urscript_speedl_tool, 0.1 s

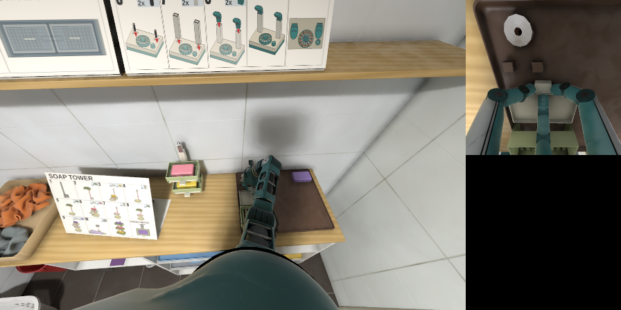R 97 781 438, 0 100 -8, 89 -4 -44, 16, tips 0 -23 152, 19 11 152, -3 2 150. Base. Head 16 49. Camera 1603, 0 75 66, 100 0 0

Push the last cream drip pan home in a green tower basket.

speedl(in_tool([-0.005, 0.003, -0.014, 0.00, 0.00, 0.00]), a=5)
rq_move(253)
set_thumb([0.000, -0.023, 0.009])
set_index([0.029, 0.017, 0.020])
set_middle([-0.032, 0.013, 0.024])
set_base([0.000, 0.000, 0.00])
set_head([0.00, 0.00])
